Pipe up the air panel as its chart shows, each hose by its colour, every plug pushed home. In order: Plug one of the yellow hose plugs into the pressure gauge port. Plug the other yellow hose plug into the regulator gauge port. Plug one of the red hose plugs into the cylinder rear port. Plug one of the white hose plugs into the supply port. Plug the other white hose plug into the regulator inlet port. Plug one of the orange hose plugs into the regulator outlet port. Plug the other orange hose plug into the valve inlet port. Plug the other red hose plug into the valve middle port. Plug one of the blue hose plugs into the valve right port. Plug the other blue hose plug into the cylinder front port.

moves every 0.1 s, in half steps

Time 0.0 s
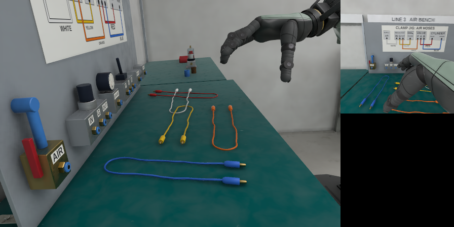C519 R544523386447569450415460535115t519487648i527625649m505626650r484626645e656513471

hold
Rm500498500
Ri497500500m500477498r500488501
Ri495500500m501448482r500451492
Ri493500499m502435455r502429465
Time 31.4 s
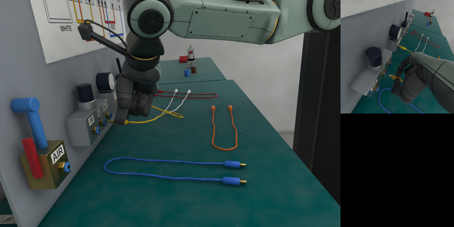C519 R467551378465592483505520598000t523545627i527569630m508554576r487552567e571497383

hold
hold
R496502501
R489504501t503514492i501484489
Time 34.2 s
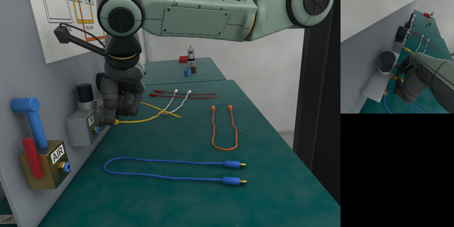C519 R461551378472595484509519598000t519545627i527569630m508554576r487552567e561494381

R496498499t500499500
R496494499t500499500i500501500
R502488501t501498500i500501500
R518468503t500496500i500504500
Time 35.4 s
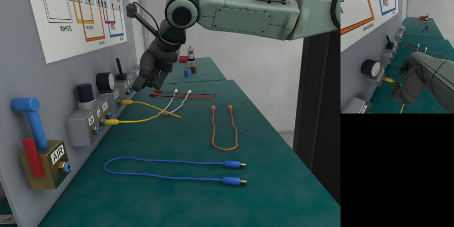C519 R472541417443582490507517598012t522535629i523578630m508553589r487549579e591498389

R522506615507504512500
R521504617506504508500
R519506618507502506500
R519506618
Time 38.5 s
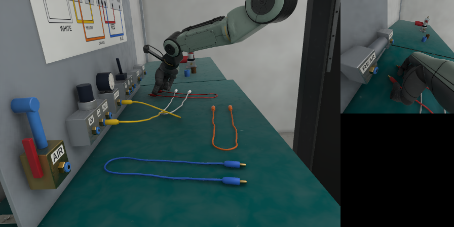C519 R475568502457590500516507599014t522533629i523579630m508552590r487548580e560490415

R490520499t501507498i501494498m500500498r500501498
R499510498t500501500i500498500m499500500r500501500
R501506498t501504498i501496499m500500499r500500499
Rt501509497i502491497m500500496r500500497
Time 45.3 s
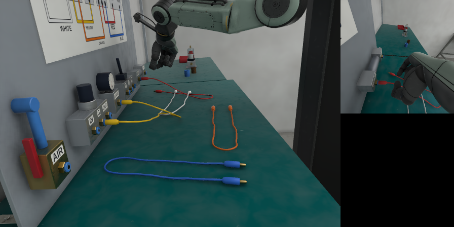C519 R481540493457589514544507589010t521537628i523577630m508553582r486551573e566494406

R550510486513558519500m500500506r500498505
R550510486512562514500t501499501m500499505r500498505
R553510485512564510500m500499504
R553510485507566504500
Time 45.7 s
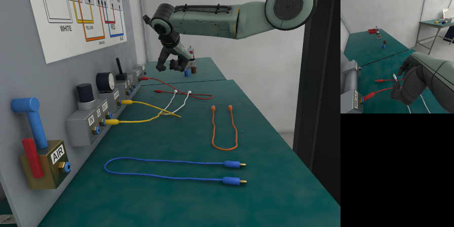C519 R493542491460581543579507561012t522535629i523578630m508553588r487548579e568495401

R552510486502568501500r500500501
R553508491492570498500
R552514493485568495500
R550534494478564496500
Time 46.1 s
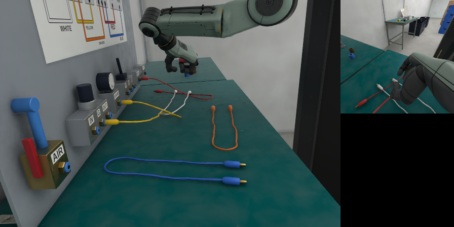C519 R506544489486583554599508514012t522535629i523578630m508552590r487548580e558492407

R545552497475554499500
R527560500477532499500
R510556501484512499500
R502530499492502500500
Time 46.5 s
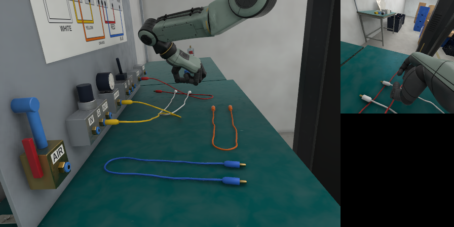C519 R512557488499590543599507486012t522535629i523578630m508552590r487548580e550487416

R502508499496500501500
hold
hold
R498508512489502501500
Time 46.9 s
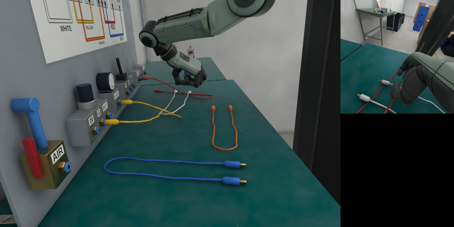C519 R513558488499591541599507486012t522535629i523578630m508552590r487548580e550486416

R499518525478504504500
R499524531472506504500
R501528532469506505500
R502526528475504505500
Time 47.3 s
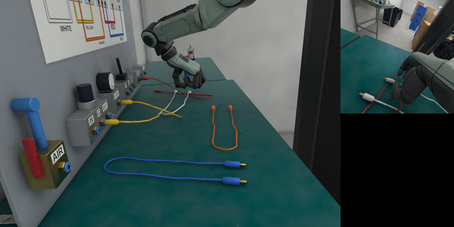C519 R512564494498597522598507481012t522535629i523578630m508552590r487548580e543478429

R502526520484502504500t500501500i500499500
R501522511493502502500t500501499
R501516504498500501500t501507497i501494497m500500498r500500498
R499508502t500502500i500498500m500501500r501500500
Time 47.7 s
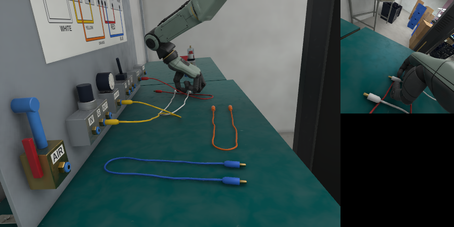C519 R513569496496599515597507479009t522536628i523577630m508552589r487548579e538470437

R500502500t501504499i501496499m500500499r500500499
R500500500t500497502i500501502m500500501r500500501
Rt500500501i500499501
Rt499502501i500496501
Rt499504500
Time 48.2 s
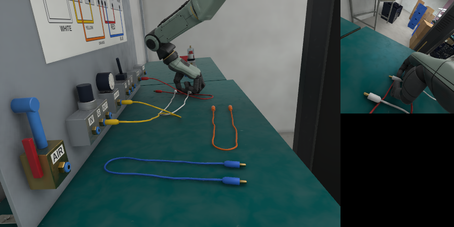C519 R513569496496599515598507479004t522539629i524573631m508552589r487548580e538470438

Rt500504500i501495500
Rt500504500i500495500
Ri500495500
Rt501502498i501496498
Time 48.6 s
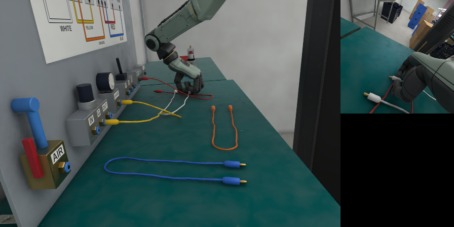C519 R513569496496599515598507479000t522542630i524569632m508552589r487548580e538470438

Rt501509494i502491494m500500497r500500497
Rt502515491i503485490m500500496r500500496
Rt502516491
Rt502517492i502484491m500500496r500500497
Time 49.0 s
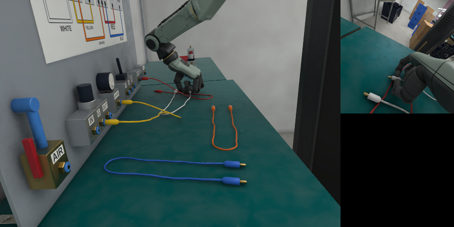C519 R513569496496599515598507479000t522543628i530566629m508552585r487548576e538470438

Rt503517491m500500496r500500497
Rm500500496r500500497
Rt504517491m500500496r500500497
Rm500500496r500501497
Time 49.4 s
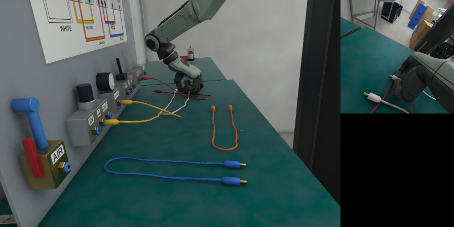C519 R513569496496599515598507479000t522544628i525567630m508552580r487549572e538470438

hold
Rm500501497r500501497
hold
hold
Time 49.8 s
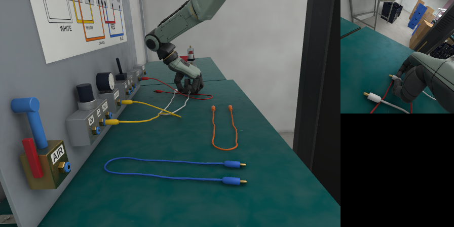C519 R513569496496599515598507479000t522544628i525567630m508553577r487550569e538470438

Rm500501499r500502498
hold
hold
hold
R500482500
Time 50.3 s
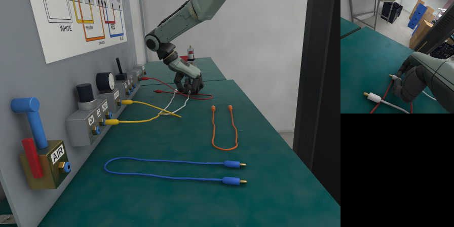C519 R513569496496599515598507479000t522545628i525567630m508554576r487552567e538470438

R501464498502498501500
R502460494506494500500
R503462490509490498500
R503462489511488497500
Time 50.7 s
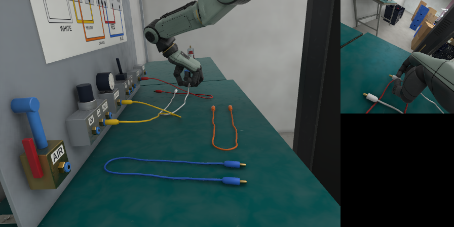C519 R513561496495598519598508484000t522545628i525567631m508554576r487552567e545479430

R503462489513484498500
R504462487518480497500
R504470487515482498500
R502486492
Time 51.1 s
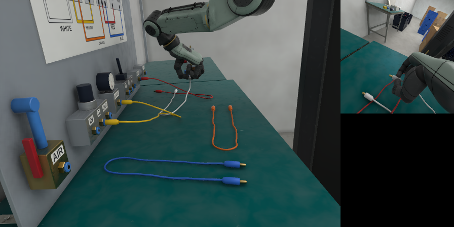C519 R513553493493596528600508498000t522545628i525567631m508554576r487552567e552486419

R501496498502498499500
hold
hold
R497500476500494500500t503515492i504483490
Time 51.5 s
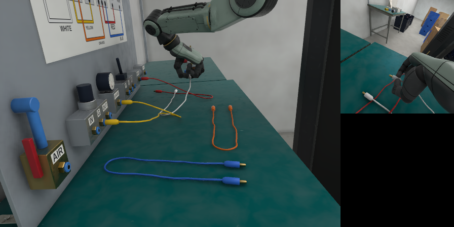C519 R513552493494595529600507499000t522545628i525567631m508554576r487552567e552487419

R490496449501488502500
R486496421509480505500
R482496401517476505500
R479498389519474508500
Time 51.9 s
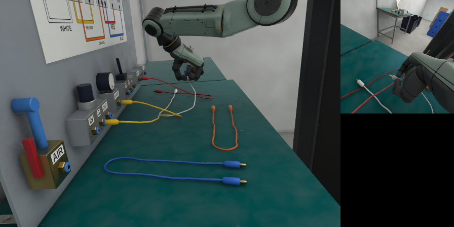C519 R510551477487593534599509513000t522544628i525567631m508554576r487552567e561493405

R478496387516472509500
R478496385514472508500
R478498387514472510500
R478498387511470512500
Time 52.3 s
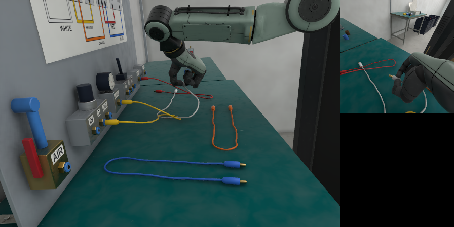C519 R504550452472587541593513535000t522544628i525567631m508554576r487552567e576497392

R478496387507470511500
R477496389505470510500
R477496389503470509500
R477496389500470508500
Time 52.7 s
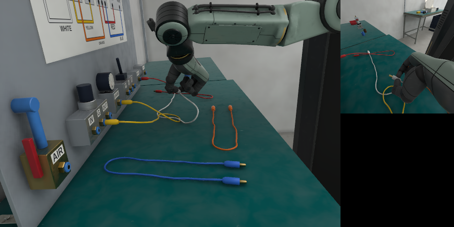C519 R499549427457582538581516556000t522544628i525567631m508554576r487552567e586498389

R475496390498470508500
R475496390496470505500
R475496390494468505500
R475496390494468505500
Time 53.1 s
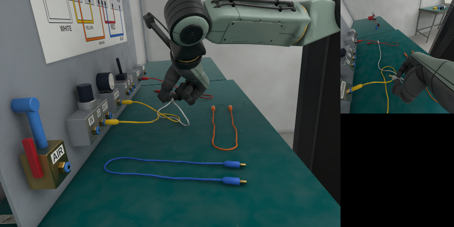C519 R493547402446580526565520573000t522544628i525567631m508554576r487552567e588498388

R475494390493468502500
R473494389492468500500
R472494391490466497500
R472494391489466495500
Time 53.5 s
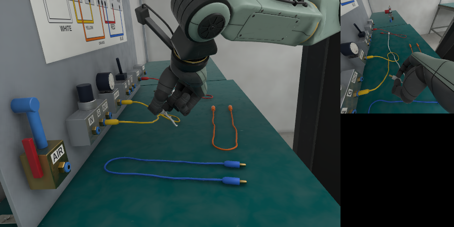C519 R488546377442581509546524586000t522544628i525567631m508554576r487552567e584498386

R473494389489466495500
R471494389490466493500
R470492391490466491500
R466494392490464491500
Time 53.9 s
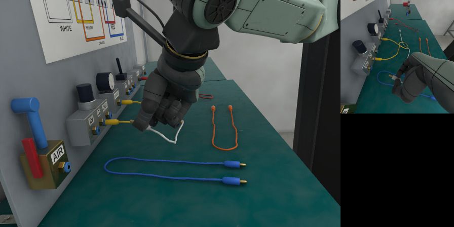C519 R482545351447584490525527593000t522544628i525567631m508554576r487552567e576497379

R460500396490466491500
R446514417493472489500
R432526442495478488500
R437528473497488491500i504483489
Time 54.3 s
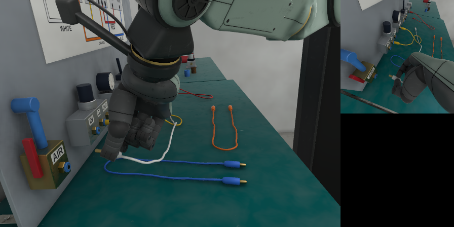C519 R471548332457587475507530595000t522544628i525567631m508554576r487552567e564493369

R453522496496494493500
R476510503
hold
R502500501
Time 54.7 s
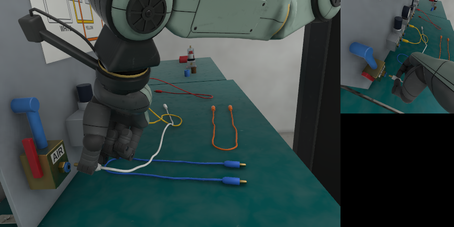C519 R464551332461588473506532595000t522544628i525567631m508554576r487552567e559491367

hold
hold
R498500499
hold
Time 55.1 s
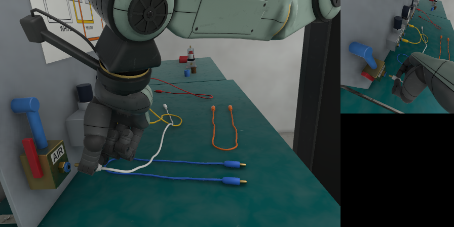C519 R464551331461588473506532595000t522544628i525567631m508554576r487552567e559491367

hold
R494500498
R487500496
R486500498
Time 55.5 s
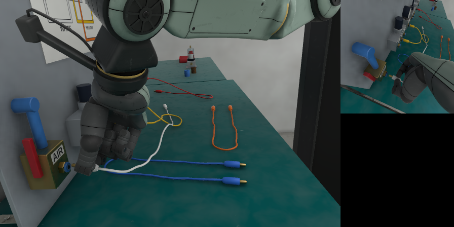C519 R463551331461588473505532595000t522544628i525567631m508554576r487552567e558491366

R489500501
R491498502
R491498502
R489498501
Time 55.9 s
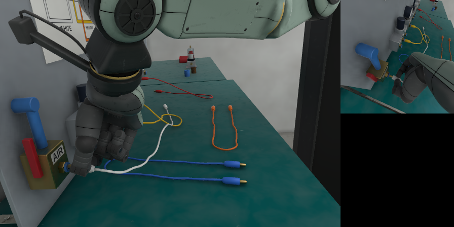C519 R462551331461588473506532595000t522544628i525567631m508554576r487552567e556490366

R485498500
hold
hold
R492496498
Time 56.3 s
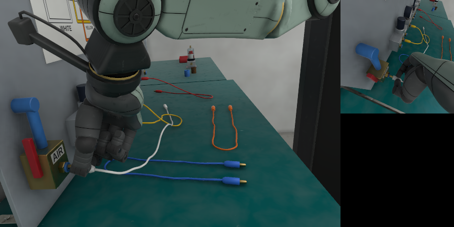C519 R462551331461588473506531595000t521544628i525567631m508554576r487552567e556490366

R496498499
R496500499
R496502501
R496502501
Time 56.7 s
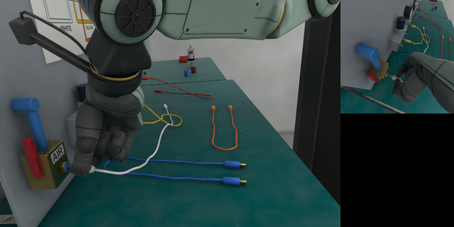C519 R462551331461588473506532595000t522544628i525567631m508554576r487552567e557490366

R496502501
R496502501
R496502501
R494500500
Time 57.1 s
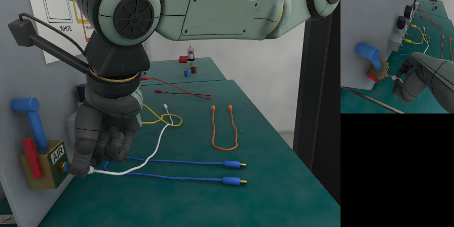C519 R461552331461588473506532595000t522544628i525567631m508554576r487552567e556490366

R491500502
hold
R492498500
hold
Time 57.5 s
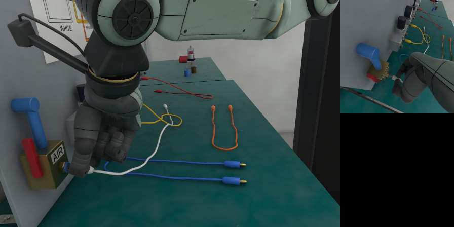C519 R461552331461588473506532595000t522544628i525567631m508554576r487552567e556490366

hold
R491494502500494479500t503516492i504482487
R488488505497488461500t504517491i505481486
R484490504498492472500t504518491
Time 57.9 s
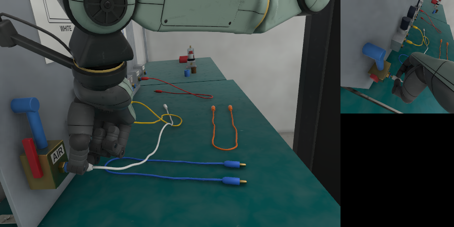C519 R461551332475592471506532595000t522544628i525567631m508554576r487552567e550487364

R483496501499498489500
R484496499
R480496498500502500500
R475498499
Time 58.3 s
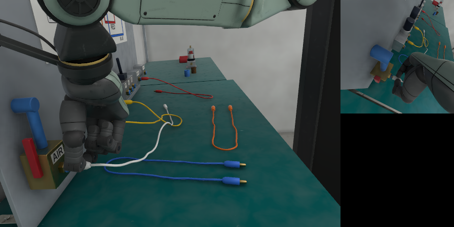C519 R460550332480593471507531595000t521545628i525567631m508554576r487552567e547485363

R473498498500502500500t504519489i504481488
R477498499
R477496499499500502500
hold
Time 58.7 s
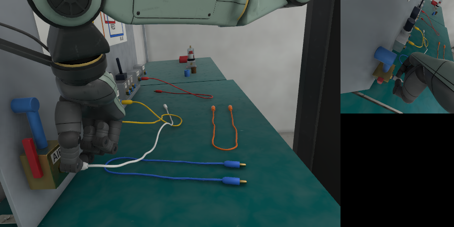C519 R459550332480594471508531595000t520545628i525567631m508554576r487552567e545484363

hold
hold
hold
hold
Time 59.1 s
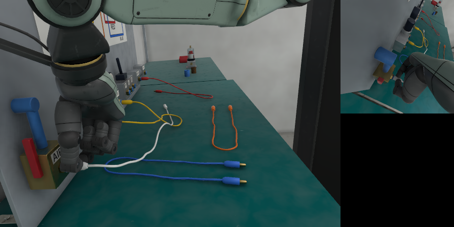C519 R459550332479593471508531595000t519545628i525567631m508554576r487552567e545484363

R479498500
hold
hold
hold
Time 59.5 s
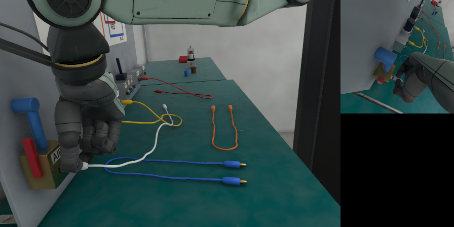C519 R458550332479593471508531595000t519545628i525567631m508554576r487552567e545484363

hold
hold
hold
R488498498t504512493i503487492
